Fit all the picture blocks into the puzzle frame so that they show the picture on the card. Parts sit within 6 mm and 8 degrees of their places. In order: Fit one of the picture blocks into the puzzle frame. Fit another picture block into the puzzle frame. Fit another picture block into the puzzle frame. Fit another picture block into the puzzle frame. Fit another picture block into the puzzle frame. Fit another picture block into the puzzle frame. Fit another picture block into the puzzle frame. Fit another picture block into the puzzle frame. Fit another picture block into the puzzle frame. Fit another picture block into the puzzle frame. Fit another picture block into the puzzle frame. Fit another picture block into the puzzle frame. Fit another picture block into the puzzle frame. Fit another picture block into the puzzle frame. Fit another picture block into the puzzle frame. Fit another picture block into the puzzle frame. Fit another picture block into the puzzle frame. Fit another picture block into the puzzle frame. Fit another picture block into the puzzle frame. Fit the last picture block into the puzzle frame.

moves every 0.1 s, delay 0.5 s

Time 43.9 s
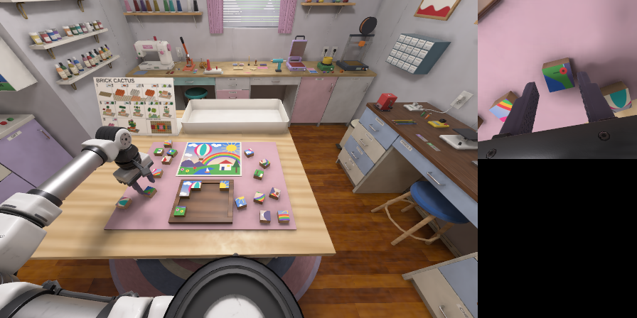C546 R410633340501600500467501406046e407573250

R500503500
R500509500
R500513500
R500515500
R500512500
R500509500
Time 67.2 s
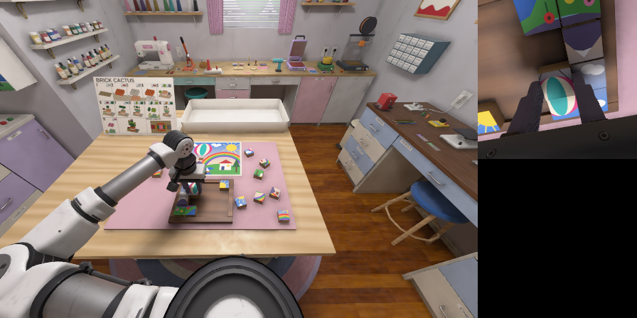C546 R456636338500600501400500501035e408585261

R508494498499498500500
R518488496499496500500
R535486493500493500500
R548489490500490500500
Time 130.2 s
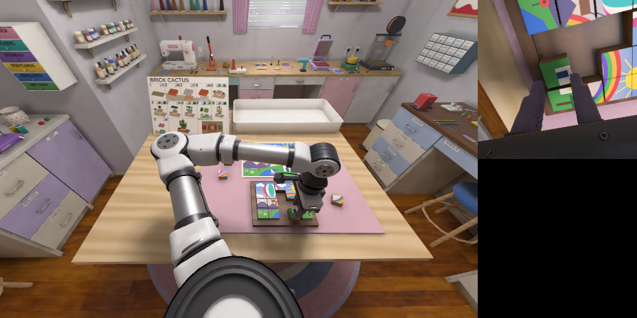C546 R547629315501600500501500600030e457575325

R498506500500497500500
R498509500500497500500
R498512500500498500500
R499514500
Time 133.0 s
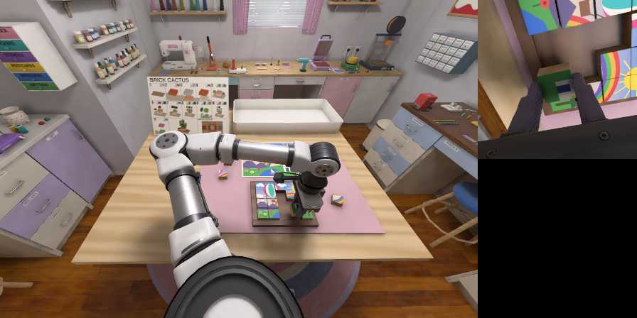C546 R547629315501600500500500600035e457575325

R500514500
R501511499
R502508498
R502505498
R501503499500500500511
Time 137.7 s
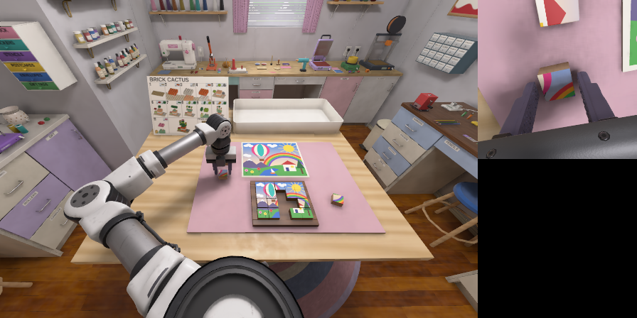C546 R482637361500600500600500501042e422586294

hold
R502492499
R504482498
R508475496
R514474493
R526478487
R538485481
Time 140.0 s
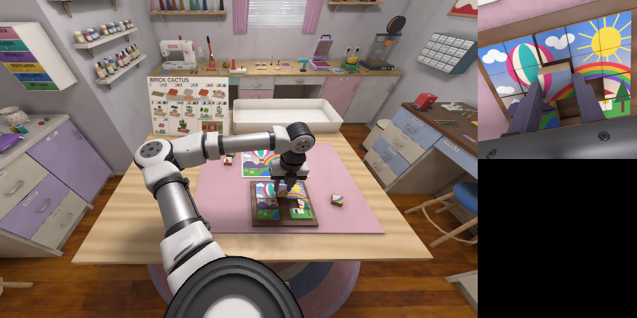C546 R538629333500600500600500499035e449579321

R500503500
R500506500
R500506500
R500506500
R500506500
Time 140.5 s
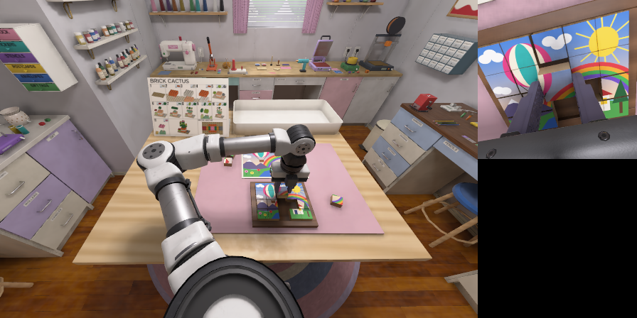C546 R538630333500600500600500499035e449579321

R500506500
R500506501
R500506501
R500505501
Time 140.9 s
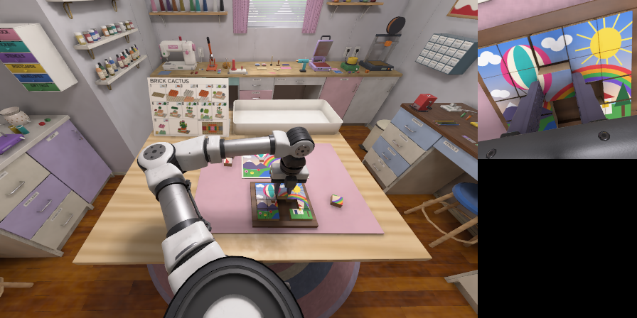C546 R538632333500600500600500499035e449580321

R500504501
R500503501
R500502500500500500511
hold
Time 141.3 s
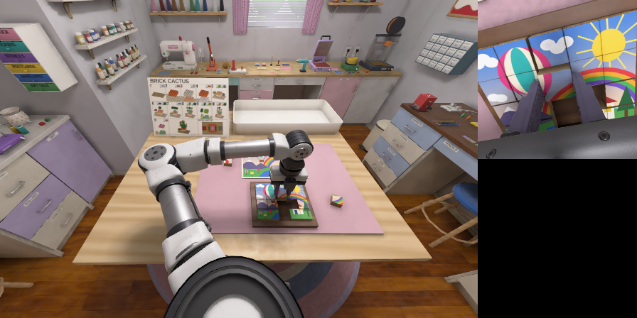C546 R538634334500600499600500499035e449582321

hold
hold
hold
hold
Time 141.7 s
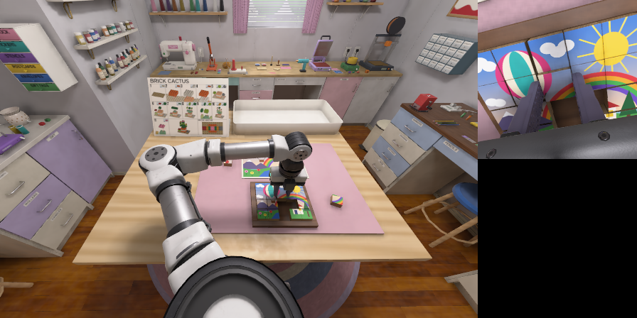C546 R538636334500600500600500499035e449582321

R495494505
R487488512
R474486523
R464488533501501500500
R457493540500502500500
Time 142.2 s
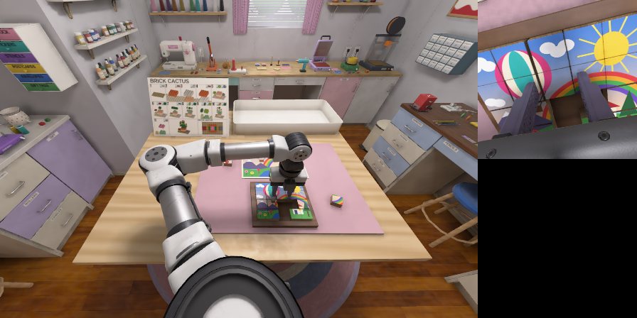C546 R538636334500600500600500499046e449582321

R454496542500502500500
R452499543500502500500
R452499544e485504487
R452501544500502500500
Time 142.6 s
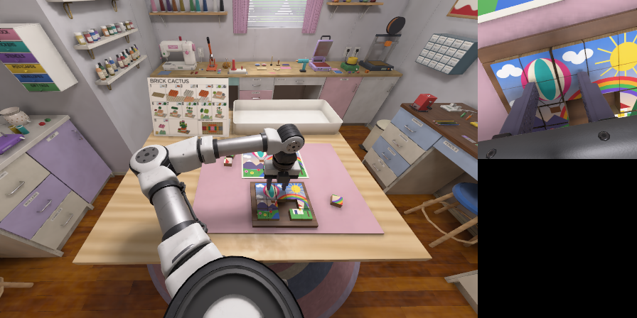C546 R529631342500600500600500499046e443580316

R452502544
R454504542501502500500
R458505538
R469506528501501501500
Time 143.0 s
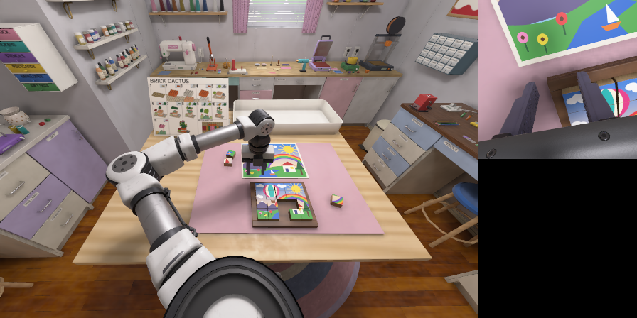C546 R510630359501600500600499496046e435580310

R480506519
R492504509
hold
R500500500
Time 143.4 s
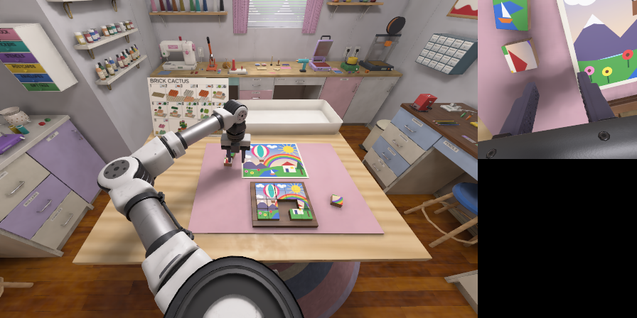C546 R492631376501600500600498494046e433581308

R500500500
hold
R501503500
R501507500
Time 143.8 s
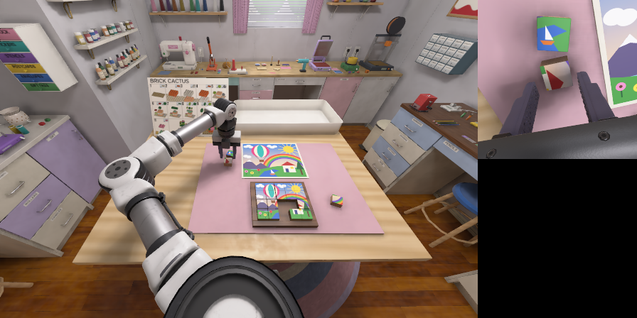C546 R486633381501600500600500493046e433581308

R500511500
R500512500
R500511500
R500508500
R500504500500501500484
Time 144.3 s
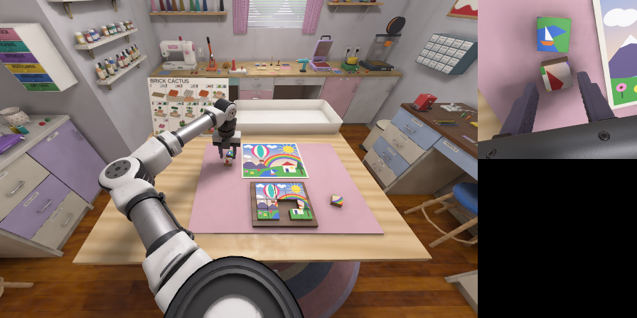C546 R486635381500600500600500493046e433582308

R500502500
hold
hold
R500500500
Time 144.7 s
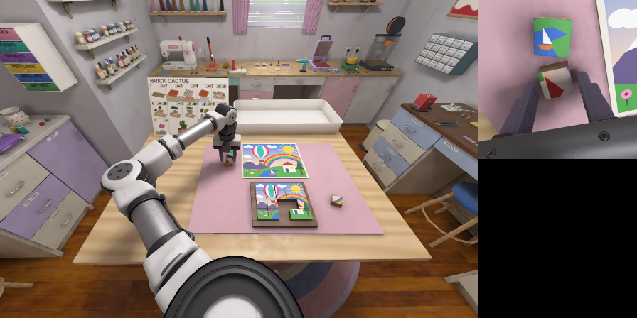C546 R486638381500600500600500493046e433584308

hold
hold
hold
hold
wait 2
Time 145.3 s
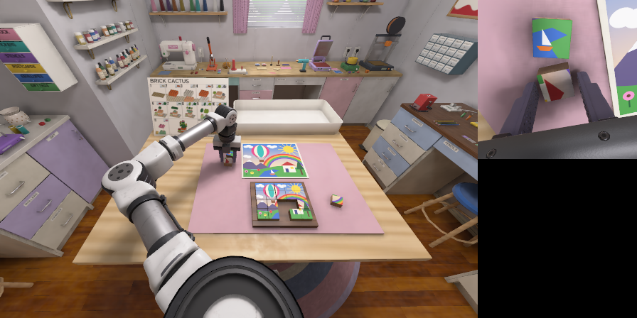C546 R486639381500600500600500492046e433584308

R501491499500499500495
R503482497500497500500
R507475493500494500500
R512475488500490500500
R524479478500482500500
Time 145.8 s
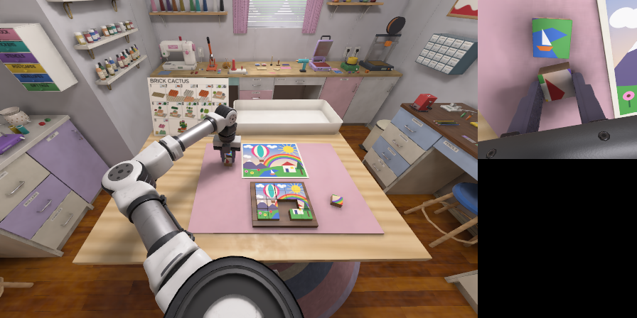C546 R486639381500600500600500492035e433584308

R535485467500473500500
R543491459499467499500e502499502
R546495457499464499500e505500505
R547499456499464499500e508501508
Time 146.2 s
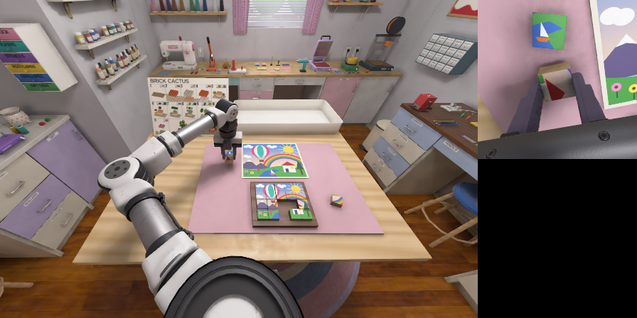C546 R490629378500600501600500503035e433580308

R548500456500463500500
R548500456500463500500
R547500456499463500500
R547501456499463499500
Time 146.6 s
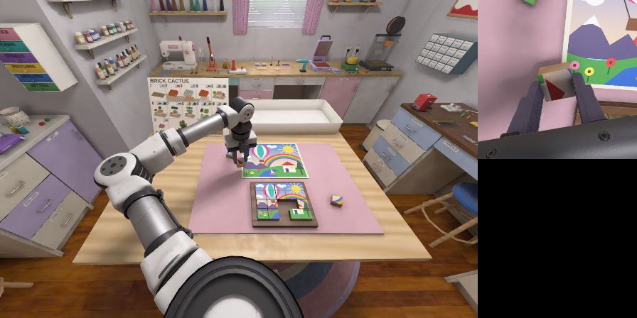C546 R505626364501600500591499541035e434578308

R546502456499463499500
R544504458500465500500
R541506461500468500500
R531508471499475500500
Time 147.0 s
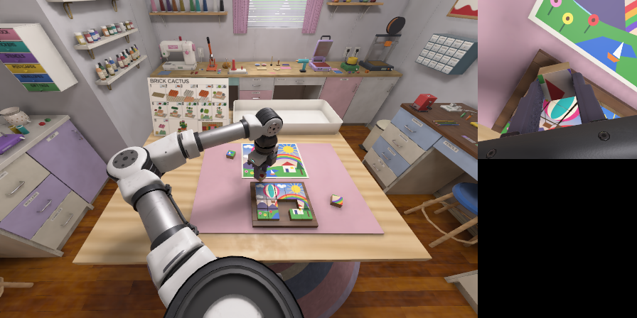C546 R524626346500600500560499580035e440576314

R520507482499484499500
R508505492500492499500
R503502497
hold
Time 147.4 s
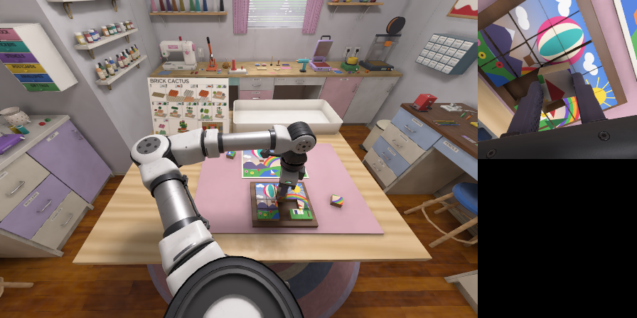C546 R544628327500600500511500599035e452573322

hold
hold
hold
R500502500
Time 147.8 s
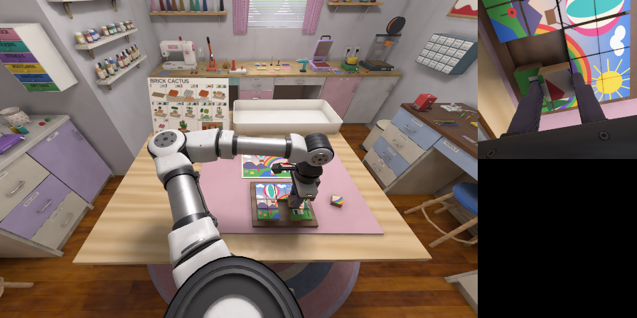C546 R547630324501600500501500600035e456573324

R500505500
R500506500
R500506500
R500506500
R500507500
R501506500
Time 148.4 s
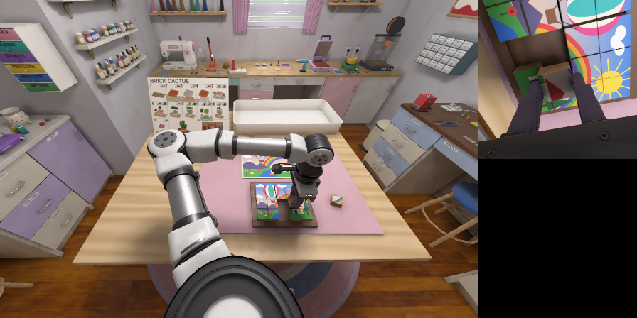C546 R547630324501600500501500600035e456574324

R501506500
R501505500
R501505500
R501503500
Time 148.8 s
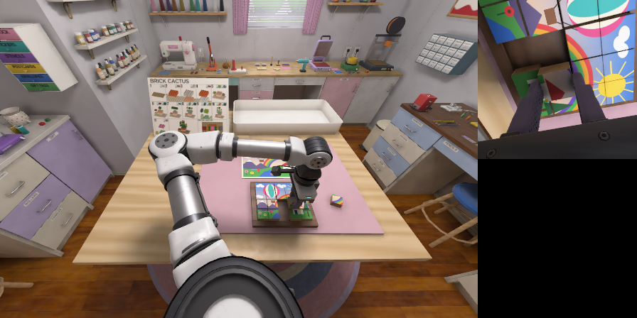C546 R547632324501600500501500600035e456575325

R500502500500500500511
hold
hold
hold
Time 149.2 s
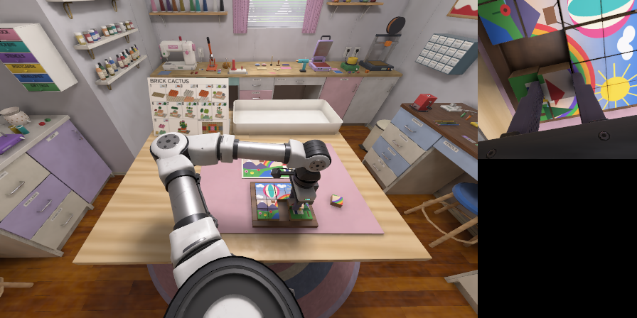C546 R548635324501600500501500600035e457576325

hold
hold
hold
hold
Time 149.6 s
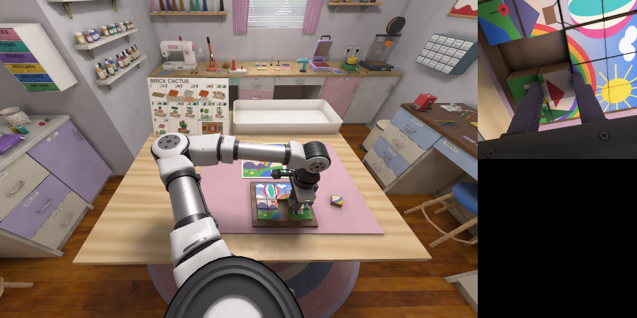C546 R548636324501600500501500600035e457576325

R496494505500501500500
R490488513500502500500
R479486525500503500500
R471489535500505500500
R464493543500506500500e475502484
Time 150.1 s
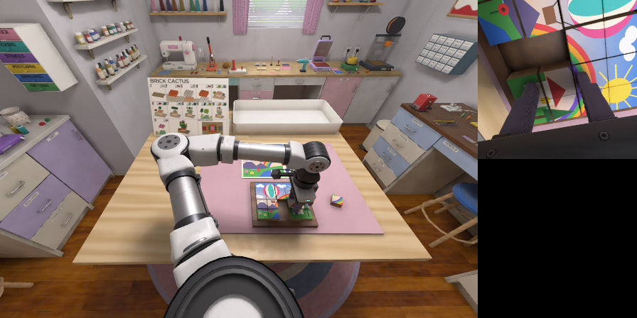C546 R548636324501600500501500600046e457576325

R462496546500507500500e476504484
R461498546500507500500e478506485
R460499546500507500500
R461500547500507501500
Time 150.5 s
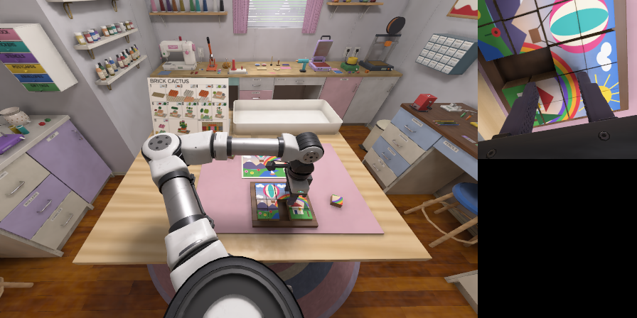C546 R539630335501600500506500600046e450574321

R461501547501507501500
R461500547501507500500
R460500547501506500500
R461500547500506500500
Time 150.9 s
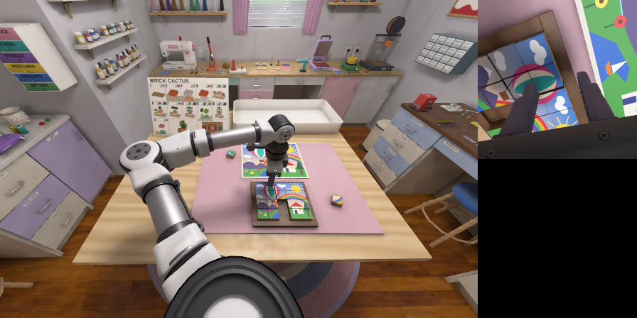C546 R525630351501600499515500599046e441576315

R462502546501507501500
R463504544501507501500
R466506541501506500500
R475506531500505500500
